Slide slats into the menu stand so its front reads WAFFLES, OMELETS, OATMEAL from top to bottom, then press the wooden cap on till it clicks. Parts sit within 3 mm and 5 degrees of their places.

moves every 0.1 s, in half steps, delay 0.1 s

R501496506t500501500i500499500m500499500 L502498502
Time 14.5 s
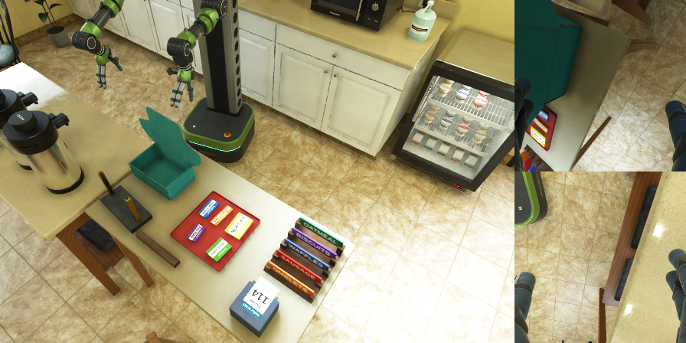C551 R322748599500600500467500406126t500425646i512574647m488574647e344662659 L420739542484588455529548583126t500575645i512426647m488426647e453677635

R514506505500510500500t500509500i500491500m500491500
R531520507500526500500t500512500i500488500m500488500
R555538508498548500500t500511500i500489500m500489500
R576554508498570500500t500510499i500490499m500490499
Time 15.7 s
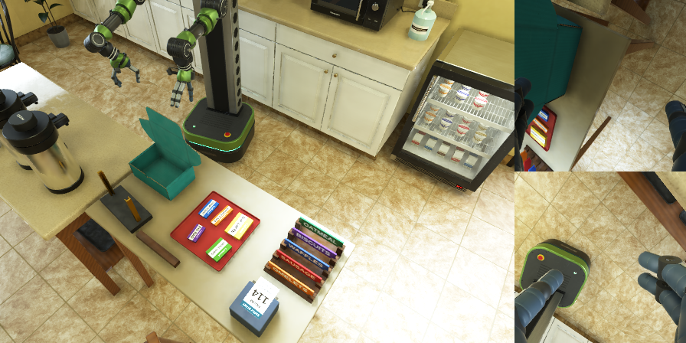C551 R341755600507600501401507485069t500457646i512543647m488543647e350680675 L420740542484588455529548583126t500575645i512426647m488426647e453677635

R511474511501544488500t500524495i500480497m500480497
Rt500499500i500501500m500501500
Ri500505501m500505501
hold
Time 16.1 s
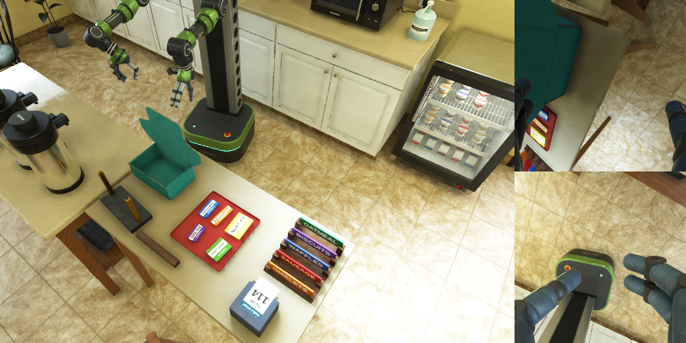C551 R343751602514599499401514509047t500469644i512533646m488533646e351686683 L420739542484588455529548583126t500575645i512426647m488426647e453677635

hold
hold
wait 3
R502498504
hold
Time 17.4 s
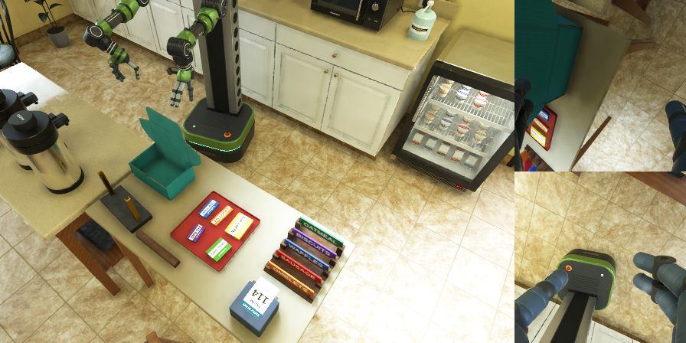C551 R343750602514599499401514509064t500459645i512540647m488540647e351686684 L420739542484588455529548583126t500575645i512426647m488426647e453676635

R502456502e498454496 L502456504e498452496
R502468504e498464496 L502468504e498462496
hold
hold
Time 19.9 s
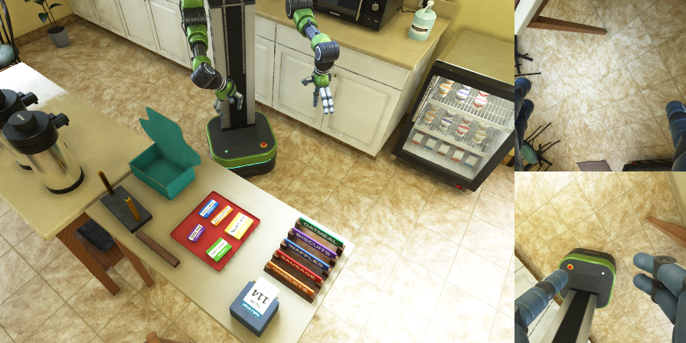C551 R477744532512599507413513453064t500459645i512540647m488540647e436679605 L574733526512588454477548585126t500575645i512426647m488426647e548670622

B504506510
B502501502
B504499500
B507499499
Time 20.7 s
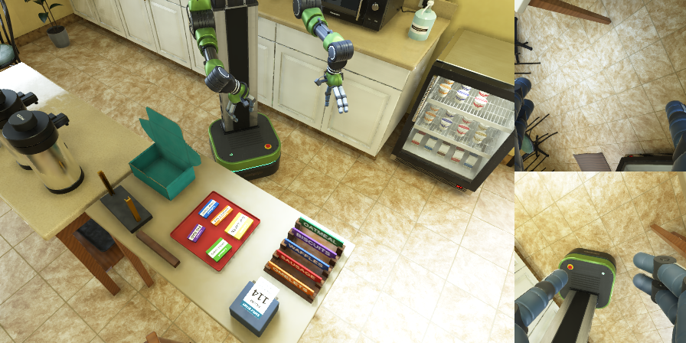C551 R487744526512599507415514449064t500459645i512540647m488540647e444679596 L584732524514588454474548584126t500575645i512426647m488426647e556669618

B523500500
B526500500
B529499500
B531499500
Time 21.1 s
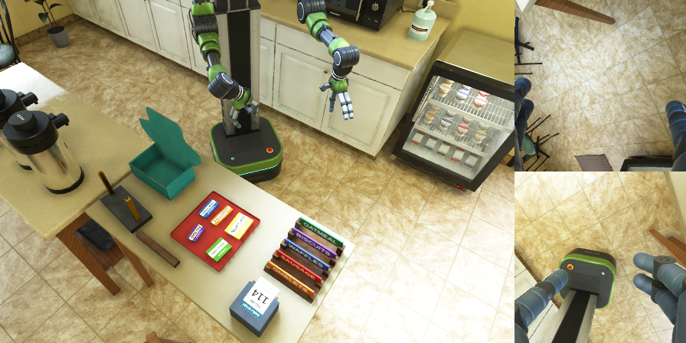C551 R490744516512599507415514449064t500459645i512540647m488540647e447679587 L588732515514588454474548584126t500575645i512426647m488426647e559670608

B534499500
B537500500
B539500500
B541499500
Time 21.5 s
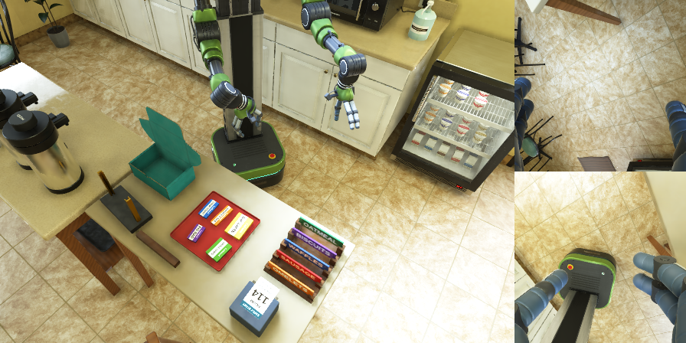C551 R494744502512599507415514449064t500459645i512540647m488540647e451679572 L592732500514588454474548584126t500575645i512426647m488426647e563669594

B543499501
B545499501
B547499500
B549499500
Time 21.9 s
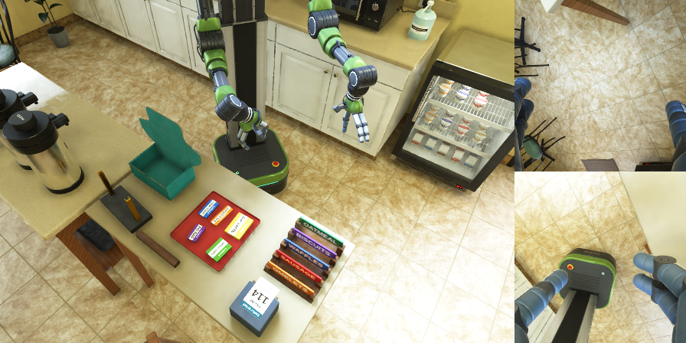C551 R500744484512599507415514449064t500459645i512540647m488540647e457679554 L597732482514588454474548584126t500575645i512426647m488426647e568670576

B550500500
B551500500
B551499500
B552499500
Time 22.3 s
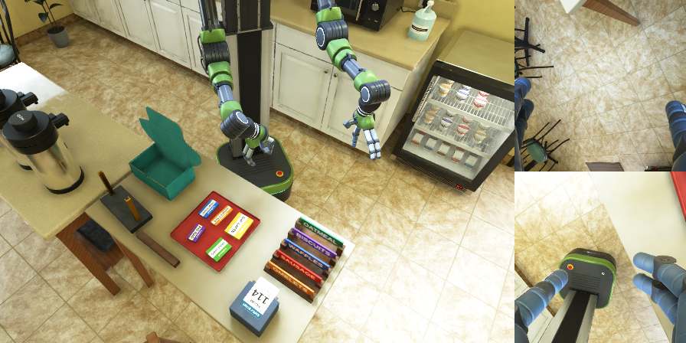C551 R506744462512599507415514449064t500459645i512540647m488540647e463679533 L604732461514588454474548584126t500575645i512426647m488426647e575669555

B553499500
B554499500
B554499500
B554499500
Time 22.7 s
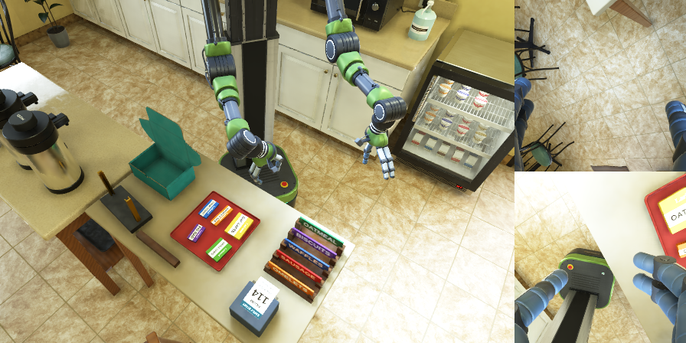C551 R512744440512599507415514449064t500459645i512540647m488540647e470679510 L610732439514588454474548584126t500575645i512426647m488426647e581670532

B554499501
B553499501
B552499500
B552499500
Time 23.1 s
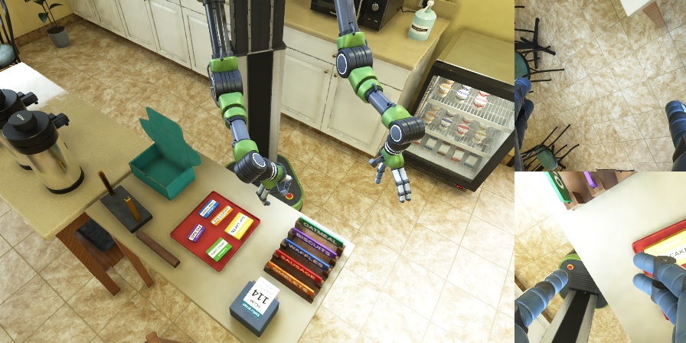C551 R520744417512599507415514449064t500459645i512540647m488540647e476679487 L617732416514588454474548584126t500575645i512426647m488426647e588670509

B551500500
B550500500
B549499500
B547499500
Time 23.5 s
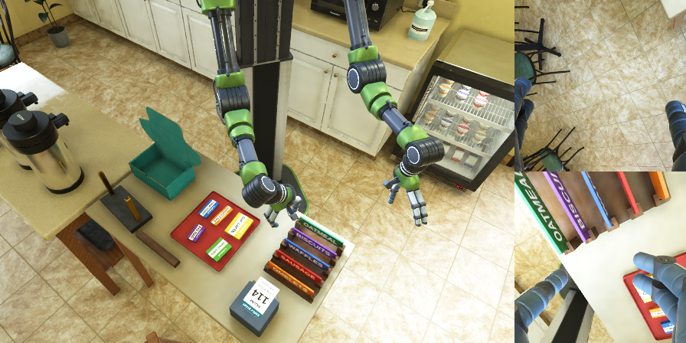C551 R526744395512599507415514449064t500459645i512540647m488540647e483679466 L623732394514588454474548584126t500575645i512426647m488426647e594670488

B545499500
B543499500
B541499500
B539500500
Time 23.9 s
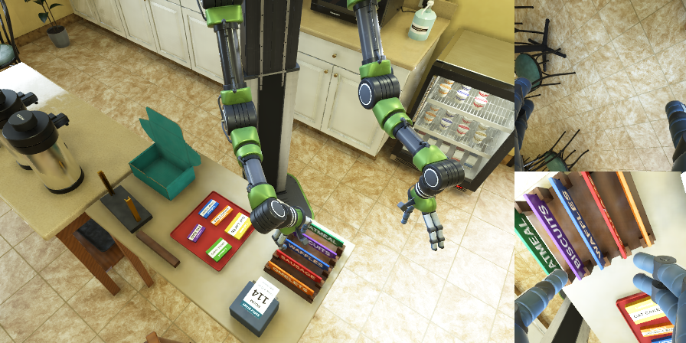C551 R532744376512599507415514449064t500459645i512540647m488540647e488679447 L629732374514588454474548584126t500575645i512426647m488426647e600670468

B537500501
B534499501
B532499500
B529500500
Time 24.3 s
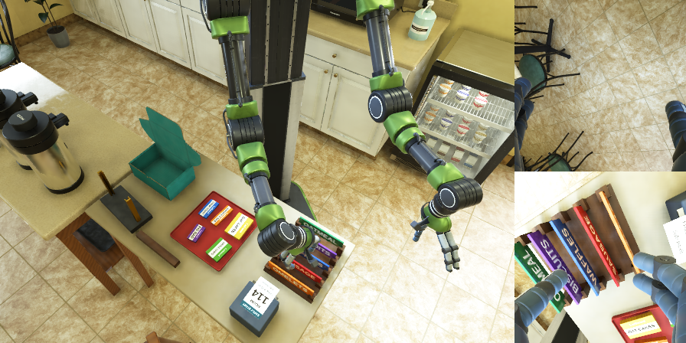C551 R537744360512599507415514449064t500459645i512540647m488540647e493679431 L634732359514588455474548584126t500575645i512426647m488426647e605670453

B526500500
B523499500
B521499500
B518500500
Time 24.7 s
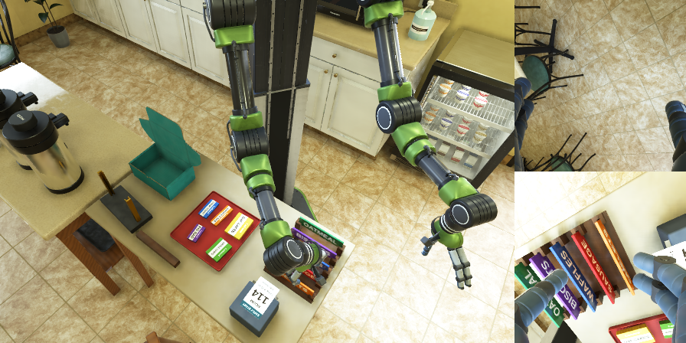C551 R540744349512599507415514449064t500459645i512540647m488540647e496679419 L637732348514588454474548584126t500575645i512426647m488426647e608670442

B514500500
B511500500
B508500500
hold
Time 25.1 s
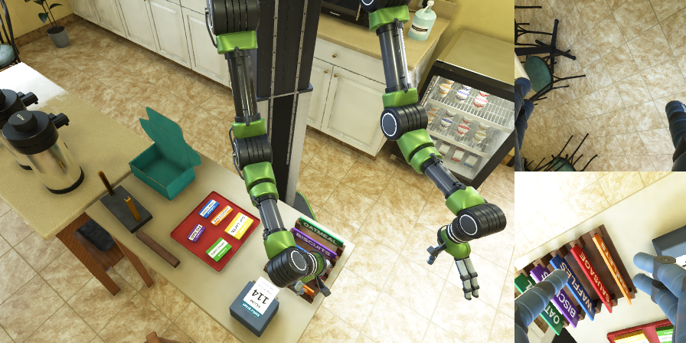C551 R542744342512599507415514449064t500459645i512540647m488540647e498679413 L639732341514588455474548584126t500575645i512426647m488426647e610670435

hold
hold
R503502524495488506500t500506500i500494500m500494500
R511510545493476509500t500512500i500488500m500488500
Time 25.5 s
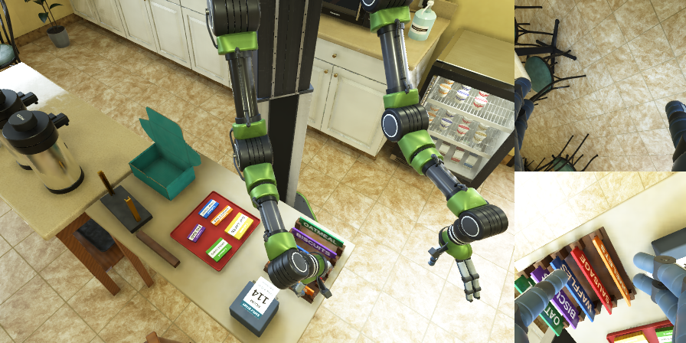C551 R542744342512599507415514449064t500459645i512540647m488540647e499679412 L640732341514588454474548584126t500575645i512426647m488426647e610670434

R522520577491466513500t500512500i500488500m500488500
R530524602491464511500t500512500i500488500m500488500
R531528622493468509500t500512500i500487500m500487500
R531530630495476506500t500504499i500497499m500497499
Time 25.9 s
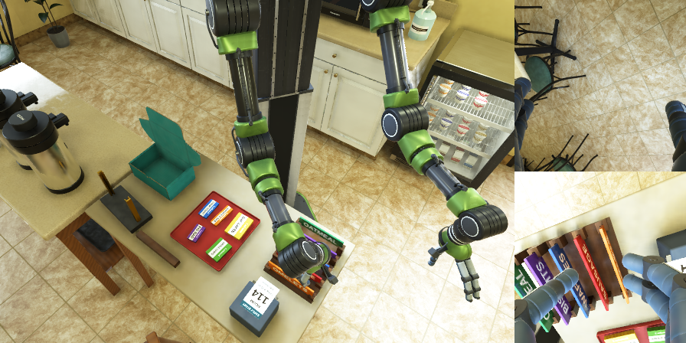C551 R545746351505600504424507436040t500471646i512529647m488528647e500683420 L640732340514588455474548584126t500575645i512426647m488426647e610670434

R530530634496480504500t500514496i500488497m500488497
R530532634498484502500t500503500i500498500m500498500
R530534632498484502500t500513496i500489497m500489497
R531534630498486502500t500498502i500500501m500500501
